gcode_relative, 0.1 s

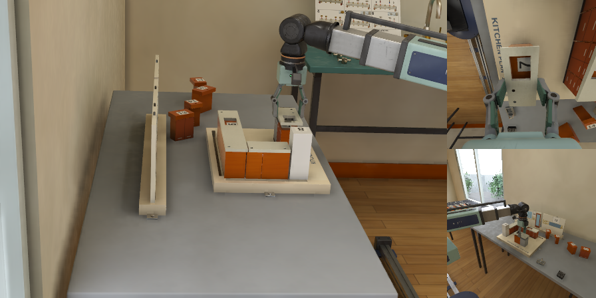R 572 -289 98, 0 0 -100, 100 1 0, 58. Camera 896 1551 717, -8 -93 -37, -100 6 5

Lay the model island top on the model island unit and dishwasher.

G91 G1 X0.0 Y0.1 Z-3.6 A0.0 B0.0 C0.0 S47.8
